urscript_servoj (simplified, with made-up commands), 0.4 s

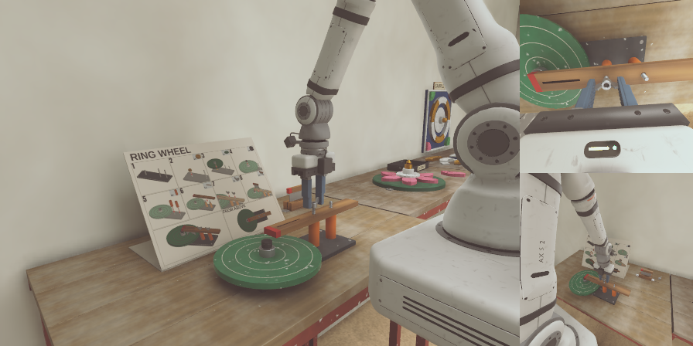R joints -6 20 133 1 26 1, 431 44 128, 0 1 -100, 9 -100 -1, 37. Torso joints 534. Base. Camera -136 612 370, 80 -57 -20, -59 -81 -3
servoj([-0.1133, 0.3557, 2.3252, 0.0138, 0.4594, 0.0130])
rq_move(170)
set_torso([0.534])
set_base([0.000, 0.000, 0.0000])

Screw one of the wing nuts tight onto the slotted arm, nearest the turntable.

servoj([-0.1132, 0.3874, 2.3306, 0.0150, 0.4225, 0.0203])
rq_move(255)
